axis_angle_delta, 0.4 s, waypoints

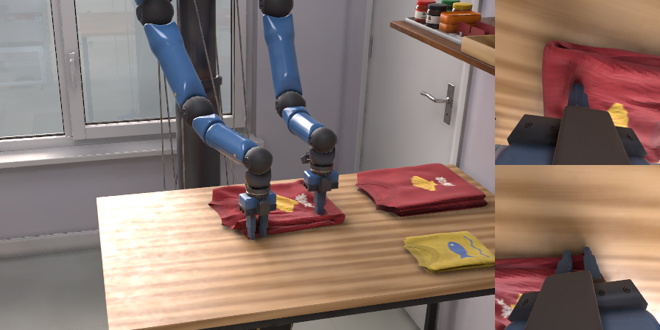R 641 -125 17, -1 0 -100, 0 -100 0, 25. L 591 109 21, 0 0 -100, -16 -99 0, 0. Base. Camera 2157 -888 944, -83 40 -39, 43 90 1

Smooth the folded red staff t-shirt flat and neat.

right position: 0.0 0.0 0.2
left position: 0.0 0.0 0.2; rotation: 0.89 0.44 0.14 0.1; gripper: 0.0
base: 0.0 0.0 0.0
